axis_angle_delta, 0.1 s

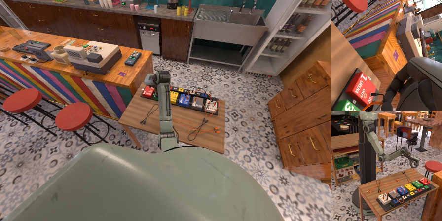R 525 485 212, 49 10 -87, -19 98 1, 0, tips 23 47 130, 26 63 131, 8 54 76, -13 52 68. Base. Head 38 57. Camera 86 43 817, 44 34 -83, 61 -79 0

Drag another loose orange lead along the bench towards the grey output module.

position: 1.3 -1.4 3.7; rotation: -0.74 -0.04 -0.67 0.6; gripper: 0.0; thumb: 0.1 0.8 -0.4; index: 0.1 -0.8 -0.5; middle: 0.0 -0.1 0.0; ring: 0.0 -0.1 0.0
base: 0.0 0.0 0.0
head: -0.1 0.0
